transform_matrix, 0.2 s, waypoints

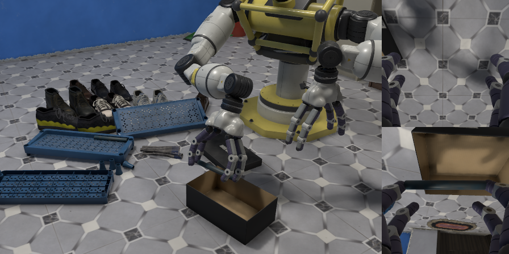R 961 99 190, 43 -4 -90, 8 100 0, 173, tips 29 -101 235, 29 97 234, -29 82 237, -29 -82 237. L 630 378 286, -1 1 -100, -92 38 1, 202, tips 29 117 235, 29 -117 235, -29 -117 235, -29 117 235. Camera 1993 782 1022, -70 -54 -47, -61 79 0
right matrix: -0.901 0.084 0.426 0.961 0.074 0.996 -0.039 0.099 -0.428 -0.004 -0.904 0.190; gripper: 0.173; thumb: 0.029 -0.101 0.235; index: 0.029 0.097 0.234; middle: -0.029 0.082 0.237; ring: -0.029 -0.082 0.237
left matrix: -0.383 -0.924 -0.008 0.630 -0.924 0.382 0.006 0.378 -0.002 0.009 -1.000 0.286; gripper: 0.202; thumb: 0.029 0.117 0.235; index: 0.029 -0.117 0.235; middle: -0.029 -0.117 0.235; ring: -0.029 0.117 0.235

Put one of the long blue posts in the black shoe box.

right matrix: -0.890 0.124 0.438 0.959 0.112 0.992 -0.053 0.146 -0.441 0.002 -0.897 0.189; gripper: 0.159; thumb: 0.029 -0.096 0.235; index: 0.029 0.091 0.236; middle: -0.029 0.090 0.236; ring: -0.029 -0.090 0.236
left matrix: -0.383 -0.924 -0.004 0.630 -0.924 0.383 0.003 0.378 -0.001 0.005 -1.000 0.286
